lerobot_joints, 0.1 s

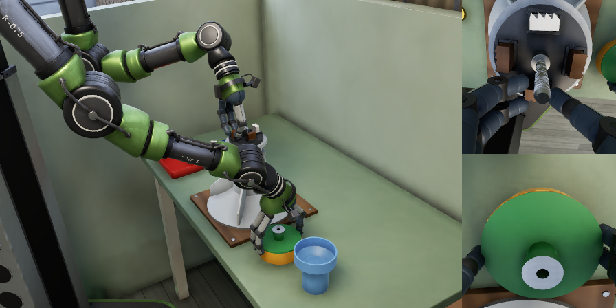R joints -19 21 41 21 -24 151, 570 -36 44, 0 0 -100, -85 -53 0, 100, tips 0 -57 145, 12 60 147, -12 60 147. L joints -3 -5 110 32 -81 127, 463 144 250, 0 0 -100, 53 -85 0, 17, tips 0 16 145, 12 -18 146, -12 -17 146. Torso joints 758. Base. Camera 580 -921 759, -11 87 -47, 99 8 -8
{"right_j1.pos": -19.0, "right_j2.pos": 20.9, "right_j3.pos": 40.8, "right_j4.pos": 20.7, "right_j5.pos": -23.5, "right_j6.pos": 150.9, "right_grip.pos": 79, "right_thumb_x.pos": 0.0, "right_thumb_y.pos": -57.2, "right_thumb_z.pos": 145.3, "right_index_x.pos": 11.5, "right_index_y.pos": 59.6, "right_index_z.pos": 146.8, "right_middle_x.pos": -11.5, "right_middle_y.pos": 59.6, "right_middle_z.pos": 146.8, "left_j1.pos": -2.8, "left_j2.pos": -5.4, "left_j3.pos": 110.2, "left_j4.pos": 32.3, "left_j5.pos": -80.5, "left_j6.pos": 126.5, "left_grip.pos": 13, "left_thumb_x.pos": 0.0, "left_thumb_y.pos": 16.4, "left_thumb_z.pos": 145.3, "left_index_x.pos": 11.5, "left_index_y.pos": -17.8, "left_index_z.pos": 146.3, "left_middle_x.pos": -11.5, "left_middle_y.pos": -16.6, "left_middle_z.pos": 146.2, "t1.pos": 758.2, "forward.pos": 0.0, "left.pos": 0.0, "turn_left.pos": 0.0}

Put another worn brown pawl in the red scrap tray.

{"right_j1.pos": -19.0, "right_j2.pos": 20.8, "right_j3.pos": 41.0, "right_j4.pos": 20.6, "right_j5.pos": -23.6, "right_j6.pos": 151.0, "right_grip.pos": 67, "right_thumb_x.pos": 0.0, "right_thumb_y.pos": -38.5, "right_thumb_z.pos": 145.8, "right_index_x.pos": 11.5, "right_index_y.pos": 43.6, "right_index_z.pos": 147.9, "right_middle_x.pos": -11.5, "right_middle_y.pos": 44.4, "right_middle_z.pos": 147.9, "left_j1.pos": -2.8, "left_j2.pos": -5.4, "left_j3.pos": 110.7, "left_j4.pos": 32.3, "left_j5.pos": -81.0, "left_j6.pos": 126.8, "left_grip.pos": 1, "left_thumb_x.pos": 0.0, "left_thumb_y.pos": 11.8, "left_thumb_z.pos": 143.9, "left_index_x.pos": 11.5, "left_index_y.pos": -15.3, "left_index_z.pos": 145.5, "left_middle_x.pos": -11.5, "left_middle_y.pos": -16.1, "left_middle_z.pos": 145.5, "t1.pos": 758.3, "forward.pos": 0.1, "left.pos": 0.0, "turn_left.pos": 0.0}
